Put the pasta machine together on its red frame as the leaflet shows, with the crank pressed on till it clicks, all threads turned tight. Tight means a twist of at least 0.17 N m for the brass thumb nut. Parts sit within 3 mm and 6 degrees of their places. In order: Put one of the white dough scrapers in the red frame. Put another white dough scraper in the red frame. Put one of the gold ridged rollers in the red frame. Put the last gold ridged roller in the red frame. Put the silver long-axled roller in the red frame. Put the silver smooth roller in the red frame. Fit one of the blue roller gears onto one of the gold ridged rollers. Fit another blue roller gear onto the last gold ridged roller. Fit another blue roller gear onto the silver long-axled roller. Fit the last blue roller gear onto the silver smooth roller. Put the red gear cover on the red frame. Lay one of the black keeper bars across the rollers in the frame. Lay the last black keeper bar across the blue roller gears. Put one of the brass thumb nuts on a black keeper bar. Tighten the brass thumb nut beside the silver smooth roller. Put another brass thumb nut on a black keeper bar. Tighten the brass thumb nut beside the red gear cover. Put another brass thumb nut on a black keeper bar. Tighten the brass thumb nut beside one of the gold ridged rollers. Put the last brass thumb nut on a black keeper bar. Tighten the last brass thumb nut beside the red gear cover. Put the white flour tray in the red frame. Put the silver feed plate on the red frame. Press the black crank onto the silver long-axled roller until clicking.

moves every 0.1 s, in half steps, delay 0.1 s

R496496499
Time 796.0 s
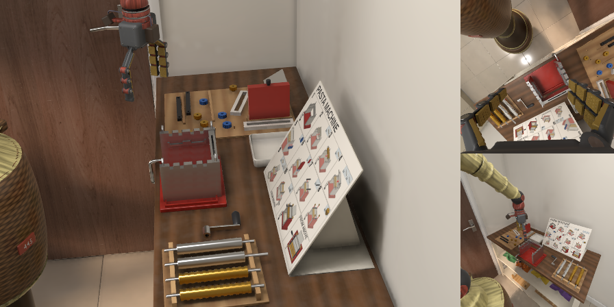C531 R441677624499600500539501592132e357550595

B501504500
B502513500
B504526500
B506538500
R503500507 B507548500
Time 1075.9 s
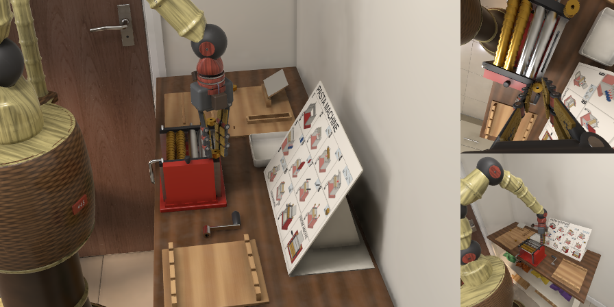C531 R481714612498600499590502543023e407571620

hold
hold
R498496498500544500500
R498496498498580500500
R499496496498566500500
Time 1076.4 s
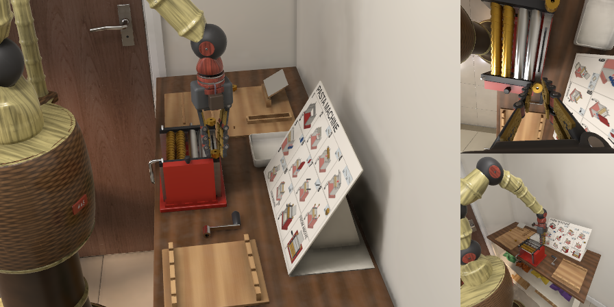C531 R481714613498600499598502522022e407571620

Re496510501
hold
hold
hold
R497496497498546498500
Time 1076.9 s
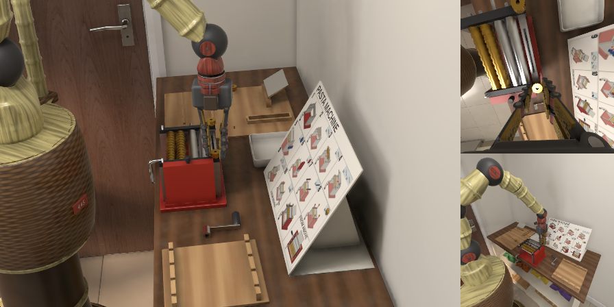C531 R482714613498600499600502494022e406571620

R497496497498582498500
R497496497498566500500
R498496498500528500500
hold
hold
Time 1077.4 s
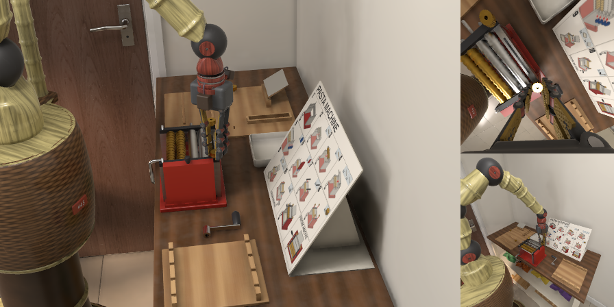C531 R481714612498600499590501456022e406571620

R500496500498544498500
R500496500498580498500
R500496498498564498500
R498496498500526500500
hold
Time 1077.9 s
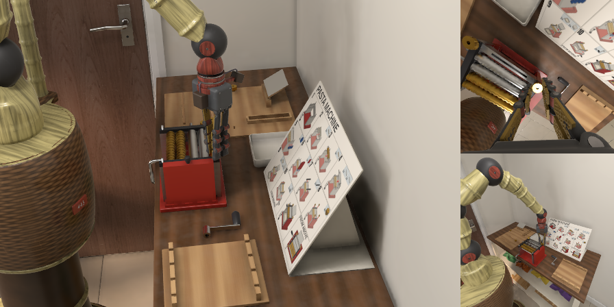C531 R482714613498600499567500426022e406571620

hold
R497496497498532498500
R497496497498564498500
R497496497498580500500
R498496500500578500500
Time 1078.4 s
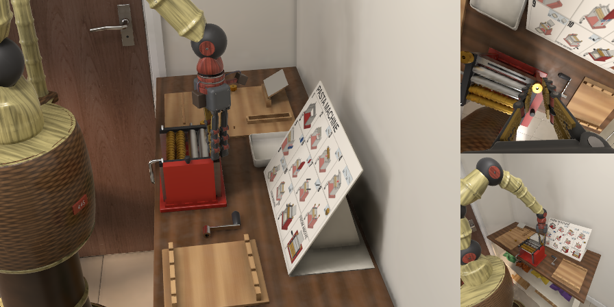C531 R482714613499600499549499413023e406571620

R500496498500552498500
hold
hold
hold
R498496498498500500518
hold
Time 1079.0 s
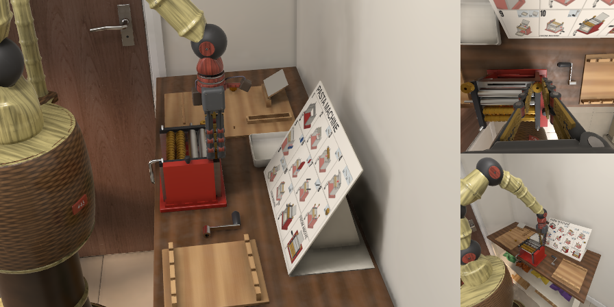C531 R482714613498600499514500401022e406571620

hold
hold
hold
hold
hold
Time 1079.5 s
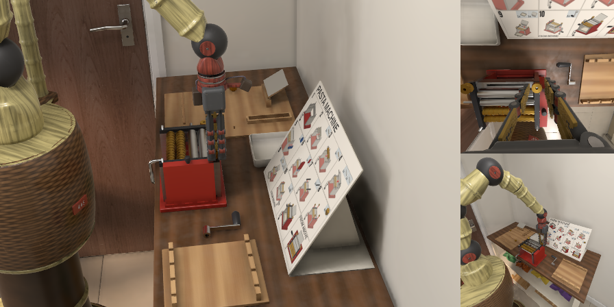C531 R482713612499600499513499401039e406571620

hold
R496482499
R496456499500498500500
R498432502500490500500
R497422505500476500500
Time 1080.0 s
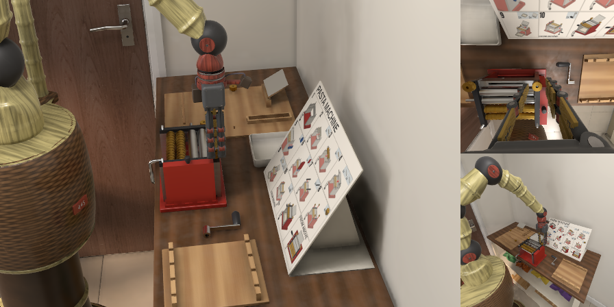C531 R482710612498600498514499401040e404569620

R498436518502466500500
R500460537502460500500
R500486553502458502500
R504498564500458502500
R505506571500460500500
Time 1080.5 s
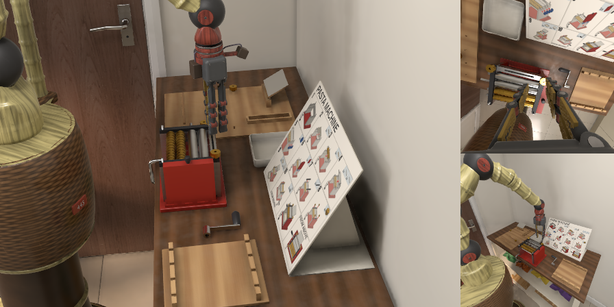C531 R482698620499600499542499409040e398564623

R501510576502460500500
R499512578502460500500
R501514578502460500500
R503516579502460498500
R503516579502460498500
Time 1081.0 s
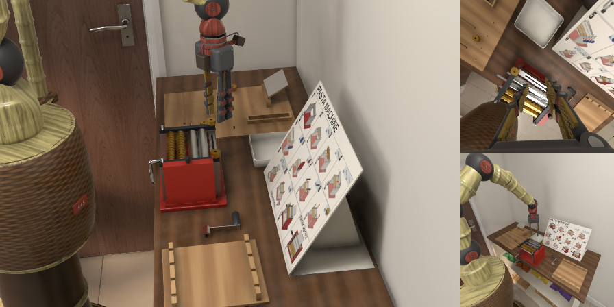C531 R483701639498600498572500430040e401566630

R501514578502460500500
R501514578502460500500
R503514579502460500500
R503514579502460500500
R503514579502460500500
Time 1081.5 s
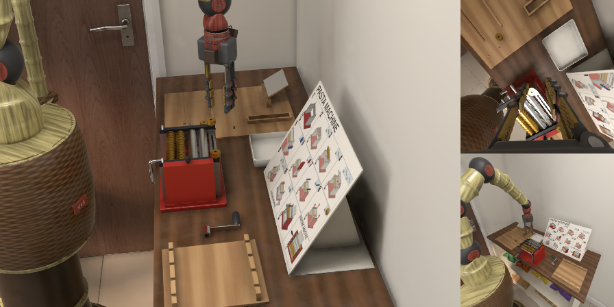C531 R484706660499600498592500460040e405570639

R501516578504460499500
R501514578504460499500
R503514579502460498500
R503514579502460500500
R503516579502460500500
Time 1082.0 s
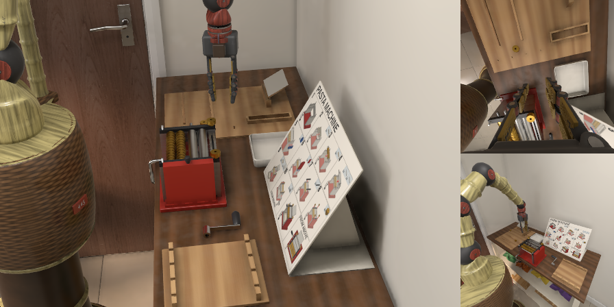C531 R486710681499600499600501496040e410574649

R503516579502460500500
R501514578502460498500
R501514578502460498500
R501514578502460498500
R502514580502460500500
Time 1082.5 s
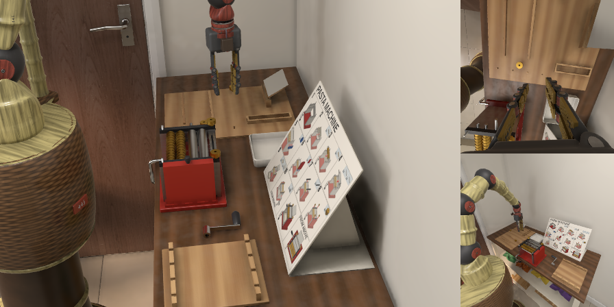C531 R487715702499600499595501532040e414581660

R502514580502460500500
R503514579502460500500
R503514579502460498500
R503514579502460498500
R501514578502460498500
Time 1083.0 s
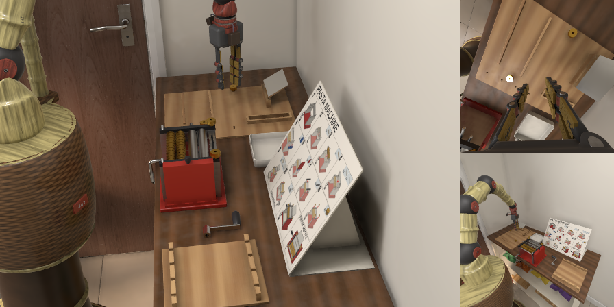C531 R488720723499600499577502563040e418589672

R501514578502460500500
R502512580502460500500
R503514579502460498500
R501516578502460498500
R501514576502460498500
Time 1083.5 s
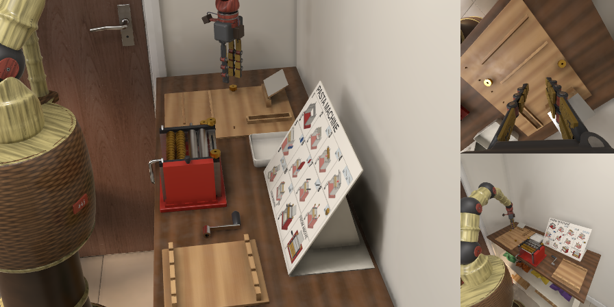C531 R489725744499600499550502587040e421600684

R501512576502462500500
R502516566502466500500
R500522553502472498500
R500522535502482498500
R498516516
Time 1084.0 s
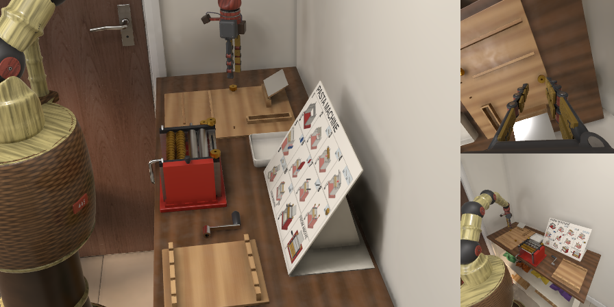C531 R490730762498600499520501598040e423613694

R498508502
hold
hold
hold
hold
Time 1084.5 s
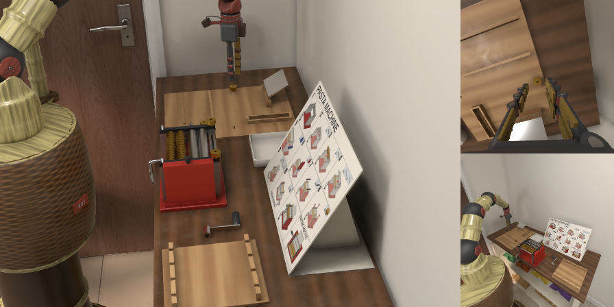C531 R490733764499600500517501599040e424616696

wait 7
R496516499500498498500
R496536499
R494546499
R498536500
R498522500
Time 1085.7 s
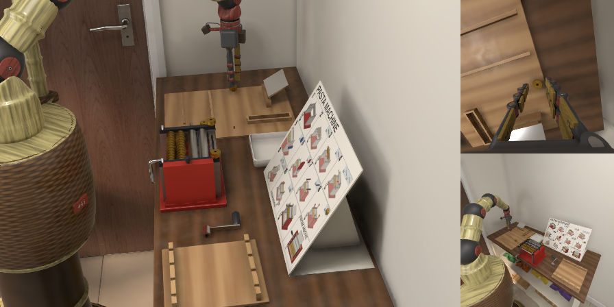C531 R490740764499600500516501599040e425620697

R497512497
hold
hold
hold
R498496500
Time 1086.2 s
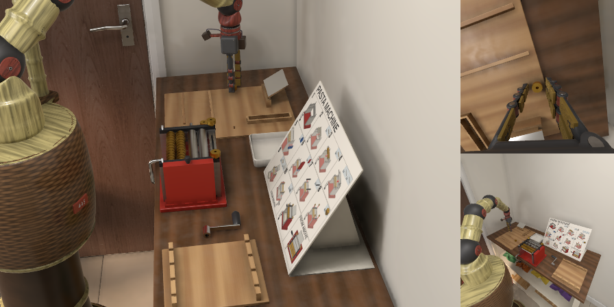C531 R490744764499600500516500599040e425622697

R498496500500500500475
hold
hold
hold
hold
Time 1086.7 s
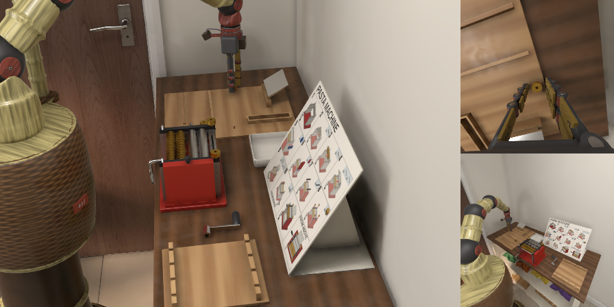C531 R490744764499600500516500599040e425622697

hold
hold
hold
hold
hold
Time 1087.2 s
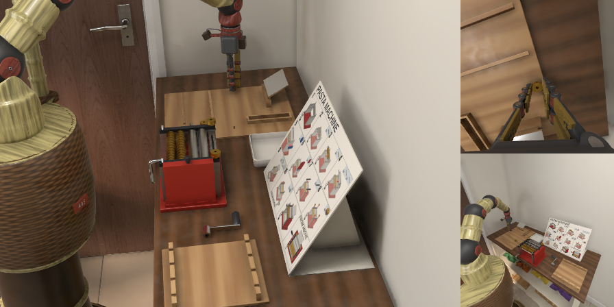C531 R490744764499600500516500599023e425622697

R497492497
R495468495500498500490
R492446488500494500500
R482442463500482500500
R469458436500470500500
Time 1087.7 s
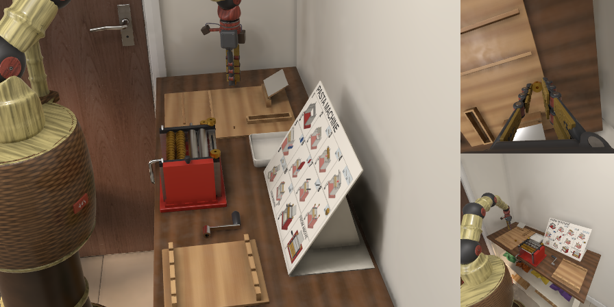C531 R489737763500600500513500599022e424618696

R465468420500462500500
R465470420500460500500
R465474420498458502500
R464474422498458502500
R467474421498460500500
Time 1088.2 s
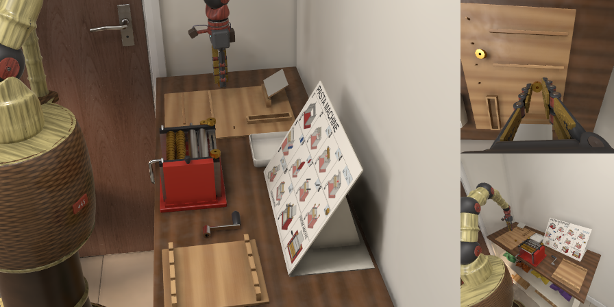C531 R481730743500600501478499598022e418599685

R465472420498460500500
R463472420498460502500
R465472420498460502500
R467474421498460500500
R465474420498458500500
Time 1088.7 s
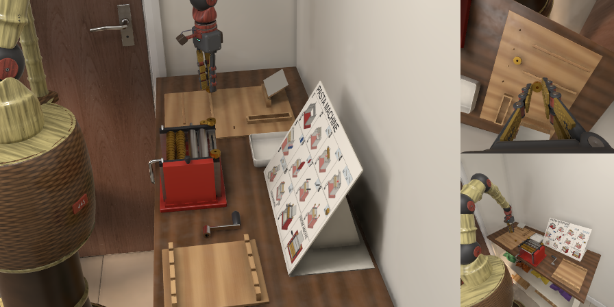C531 R473724722500600501445499583022e411586672

R465474420498458500500
R465474420500460502500
R465474420500460502500
R465472420498460500500
R465472420498460500500
